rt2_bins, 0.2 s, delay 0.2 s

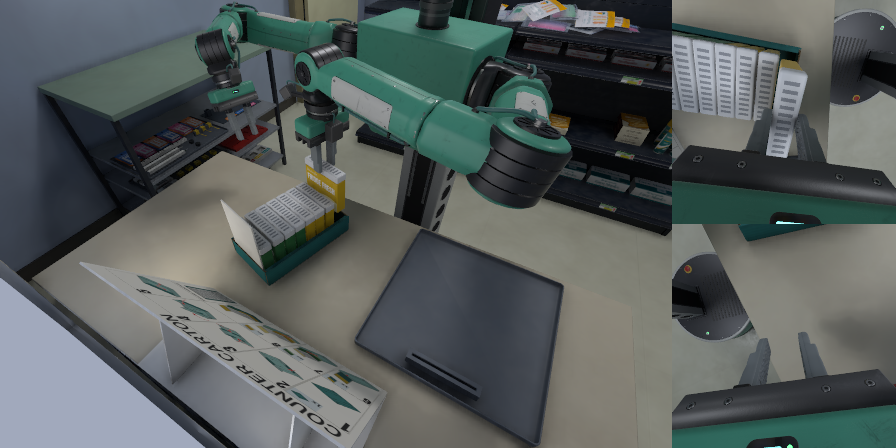R 454 -284 159, 4 35 -94, 100 -7 1, 34. L 440 -2 185, 0 0 -100, -100 7 0, 28. Base. Camera 875 440 617, -51 -48 -71, -68 73 -1

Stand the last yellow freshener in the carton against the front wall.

0 128 128 128 128 128 128 176 129 128 128 128 128 128 212 128 128 128
